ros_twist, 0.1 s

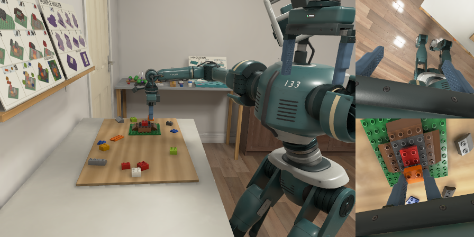R 281 -655 887, 1 -1 -100, -37 -93 1, 30. L 325 273 1236, 0 0 -100, 0 -100 0, 110. Base. Camera 826 656 1310, -45 -84 -29, -89 46 3

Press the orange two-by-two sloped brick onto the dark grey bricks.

right_twist: {linear: {x: 0.003, y: 0.003, z: 0.001}, angular: {x: 0.00, y: 0.00, z: 0.00}}
right_gripper: {position: 0.017}
left_twist: {linear: {x: 0.000, y: 0.000, z: 0.000}, angular: {x: 0.00, y: 0.00, z: 0.00}}
left_gripper: {position: 0.110}
cmd_vel: {linear: {x: 0.000, y: 0.000}, angular: {z: 0.00}}
